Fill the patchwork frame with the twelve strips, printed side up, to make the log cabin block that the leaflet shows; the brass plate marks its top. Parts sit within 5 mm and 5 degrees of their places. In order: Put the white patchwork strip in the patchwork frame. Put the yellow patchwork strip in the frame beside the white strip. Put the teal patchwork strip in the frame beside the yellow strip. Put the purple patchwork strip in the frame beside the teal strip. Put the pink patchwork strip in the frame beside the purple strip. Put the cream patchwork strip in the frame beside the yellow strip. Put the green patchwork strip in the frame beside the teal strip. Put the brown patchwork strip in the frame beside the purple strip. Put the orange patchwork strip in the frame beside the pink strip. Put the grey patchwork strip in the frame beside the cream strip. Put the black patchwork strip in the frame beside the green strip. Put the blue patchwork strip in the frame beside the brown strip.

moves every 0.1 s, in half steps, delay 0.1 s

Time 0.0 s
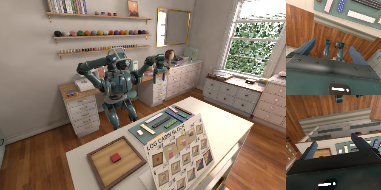C527 R445604492499600500575500566110e378574517 L538609530500600499424500435110e522576601

hold
R500498500 L500498500
R500490500e500490500 L500490500e500490500
R500480500e500480500 L500480500e500480500
R500472500e500470500 L500472500e500470500
R500464500e500464500 L500464500e500464500
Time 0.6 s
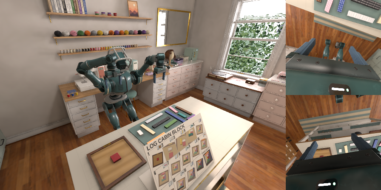C527 R445601492499600500575500566110e378570517 L538606530500600499424500435110e522573601

R500456500e502458501 L500456500e499460498
R500446500e504456501 L500448500e497460495
R500452500e502456501 L500452500e499460498
R500456500e502456501 L500456500e498458499
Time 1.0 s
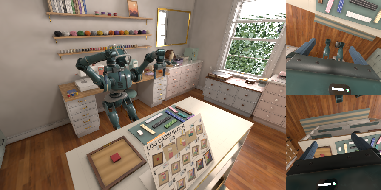C527 R445591492500600500575500566110e378561517 L539596530500600499424500435110e521564600

R500458500e500458500 L500458500e500458500
R500456500e500458500 L500456500e500458500
R500462500e498458499 L500460500e502458501
R500460500e498458499 L500460500e500458500
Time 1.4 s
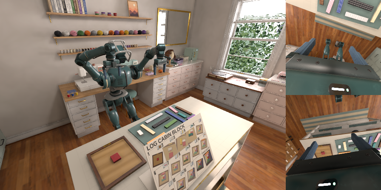C527 R445583492500600500575500566110e378554517 L538588530500600499424500435110e521557600

R500460500e498458499 L500460500e500458500
R500458500e500458500 L500458500e500458500
R500460500e500458500 L500460500e500458500
R500458500e500458500 L500458500e500458500
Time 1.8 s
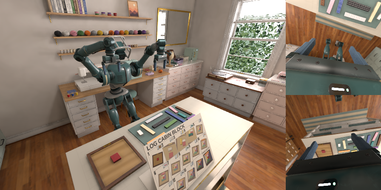C527 R445573492500600500575500566110e378543517 L538578530500600499424500435110e521546600

R500460500e500458500 L500460500e500458500
R500458500e500458500 L500458500e500458500
R500456500e500458500 L500456500e500458500
R500456500e500458500 L500456500e500458500
